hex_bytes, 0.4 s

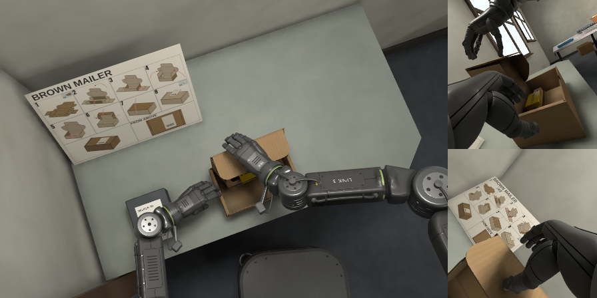R 37 1107 194, -31 90 30, -65 -44 62, 62, tips 13 2 104, 17 77 105, 3 76 105, -11 77 102, -23 78 91. L -27 1234 87, 54 82 17, -61 52 -59, 44, tips 13 -11 105, 18 -67 105, 3 -68 105, -10 -68 102, -23 -70 91. Base. Camera 2092, 1 98 19, 100 -1 0

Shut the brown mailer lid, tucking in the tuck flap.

8008008008008008003D980080080080080080080080080080080080080080080088884B8626A26FDA75756800800800800800800800800800800800800800800800800800800
